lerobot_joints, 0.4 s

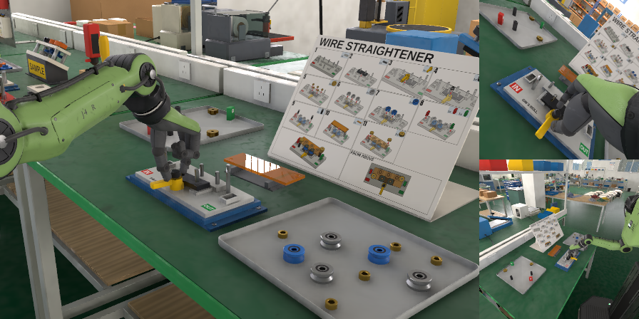R joints -15 8 116 -64 14, 402 -207 59, 0 0 -100, 99 -16 0, 15, tips 13 26 124, 16 69 125, 6 43 69, -10 42 61. Torso joints 821. Base. Camera -320 -765 423, 81 47 -35, 51 -86 1
{"j1.pos": -14.8, "j2.pos": 8.5, "j3.pos": 115.6, "j4.pos": -64.4, "j5.pos": 13.9, "grip.pos": 16, "thumb_x.pos": 12.8, "thumb_y.pos": 26.0, "thumb_z.pos": 124.0, "index_x.pos": 15.7, "index_y.pos": 69.0, "index_z.pos": 125.0, "middle_x.pos": 6.4, "middle_y.pos": 43.1, "middle_z.pos": 68.9, "ring_x.pos": -10.1, "ring_y.pos": 41.9, "ring_z.pos": 60.7, "t1.pos": 820.6, "forward.pos": 0.0, "left.pos": 0.0, "turn_left.pos": 0.0}

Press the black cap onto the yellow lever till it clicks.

{"j1.pos": -14.8, "j2.pos": 8.6, "j3.pos": 115.9, "j4.pos": -64.7, "j5.pos": 14.0, "grip.pos": 16, "thumb_x.pos": 14.6, "thumb_y.pos": 25.2, "thumb_z.pos": 124.5, "index_x.pos": 15.4, "index_y.pos": 68.2, "index_z.pos": 125.4, "middle_x.pos": 6.4, "middle_y.pos": 42.6, "middle_z.pos": 73.0, "ring_x.pos": -10.0, "ring_y.pos": 40.9, "ring_z.pos": 65.7, "t1.pos": 820.6, "forward.pos": 0.1, "left.pos": 0.0, "turn_left.pos": 0.0}
